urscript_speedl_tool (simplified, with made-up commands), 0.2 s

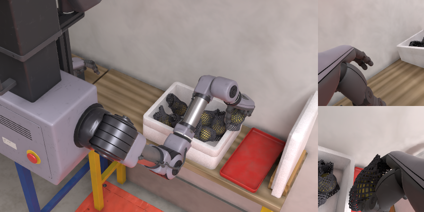R 333 1173 1197, 0 100 0, 83 0 55, 56, tips 14 9 124, 24 81 125, 5 79 125, -12 43 56, -28 40 50. L -251 1183 1399, 46 88 12, -64 42 -64, 82, tips 15 2 124, 25 -95 126, 5 -95 125, -11 -40 66, -27 -38 59. Base. Camera 1376, 2 69 73, 100 -3 0

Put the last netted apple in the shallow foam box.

right: speedl(in_tool([0.000, 0.000, 0.000, 0.00, 0.00, 0.00]), a=5)
right: rq_move(146)
right: set_thumb([0.000, 0.000, 0.000])
right: set_index([0.000, 0.000, 0.000])
right: set_middle([0.000, 0.000, 0.000])
right: set_ring([0.000, 0.000, 0.000])
right: set_little([0.000, 0.000, 0.000])
left: speedl(in_tool([0.000, 0.000, 0.000, 0.00, 0.00, 0.00]), a=5)
left: rq_move(38)
left: set_thumb([0.000, 0.000, 0.000])
left: set_index([0.000, 0.000, 0.000])
left: set_middle([0.000, 0.000, 0.000])
left: set_ring([0.000, 0.000, 0.000])
left: set_little([0.000, 0.000, 0.000])
set_base([-0.007, 0.006, 0.00])
